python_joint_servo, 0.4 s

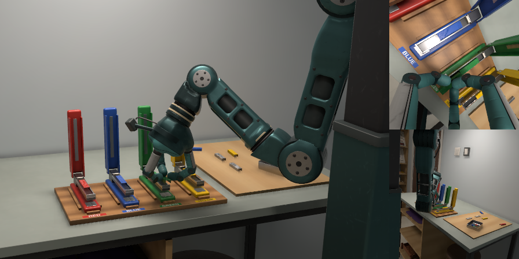R joints -46 3 126 26 -102 111, 323 270 60, 36 3 -93, 47 -87 15, 7, tips 0 -16 136, 4 2 135, -14 8 136. Torso joints 631. Base. Camera -759 659 473, 89 -38 -25, -39 -92 3
arm.servo_j([-0.806, 0.059, 2.201, 0.447, -1.782, 1.939])
arm.gripper.move(0.007)
arm.move_thumb(0.000, -0.016, 0.136)
arm.move_index(0.004, 0.002, 0.135)
arm.move_middle(-0.014, 0.008, 0.136)
torso.move(0.631)
base.move(0.000, 0.000, 0.000)

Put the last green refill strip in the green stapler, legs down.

arm.servo_j([-0.750, 0.062, 2.163, 0.492, -1.738, 1.895])
arm.gripper.move(0.006)
arm.move_thumb(0.000, -0.015, 0.135)
arm.move_middle(-0.012, 0.007, 0.135)
